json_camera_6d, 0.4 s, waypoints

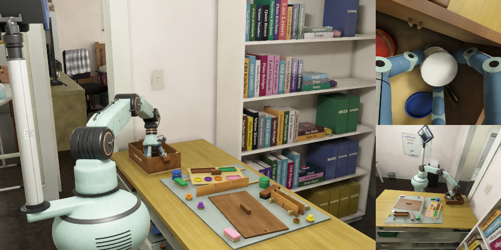R -180 199 2000, 6 99 -10, -95 2 -31, 44, tips 0 -30 146, 26 15 146, -27 15 146. Base. Camera 1586, -1 -96 -28
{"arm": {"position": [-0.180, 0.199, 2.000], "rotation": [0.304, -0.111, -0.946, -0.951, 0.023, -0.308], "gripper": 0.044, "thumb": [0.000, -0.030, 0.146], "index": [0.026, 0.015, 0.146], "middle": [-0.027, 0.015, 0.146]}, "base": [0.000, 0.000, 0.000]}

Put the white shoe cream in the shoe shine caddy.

{"arm": {"position": [-0.180, 0.199, 2.000], "rotation": [0.304, -0.111, -0.946, -0.951, 0.023, -0.308], "gripper": 0.051, "thumb": [0.000, -0.034, 0.146], "index": [0.029, 0.017, 0.147], "middle": [-0.029, 0.017, 0.146]}, "base": [0.000, 0.000, 0.000]}
